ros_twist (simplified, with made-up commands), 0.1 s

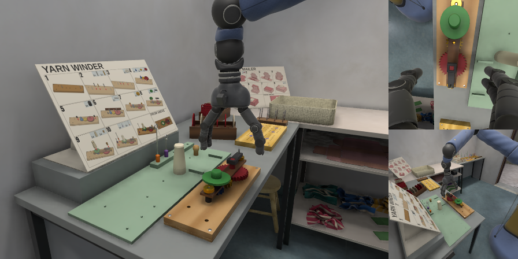R 497 -696 115, -7 3 -100, 99 -10 -8, 141, tips 0 -83 177, 15 81 179, -15 80 179. Base. Camera 320 -13 373, 38 -88 -29, -92 -39 0

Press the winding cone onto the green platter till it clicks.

twist: {linear: {x: 0.041, y: 0.006, z: 0.016}, angular: {x: 0.01, y: -0.04, z: 0.00}}
gripper: {position: 0.126}
thumb: {thumb_x: 0.000, thumb_y: 0.026, thumb_z: -0.001}
index: {index_x: 0.000, index_y: -0.042, index_z: 0.000}
middle: {middle_x: 0.000, middle_y: -0.045, middle_z: -0.003}
cmd_vel: {linear: {x: 0.000, y: 0.000}, angular: {z: 0.00}}
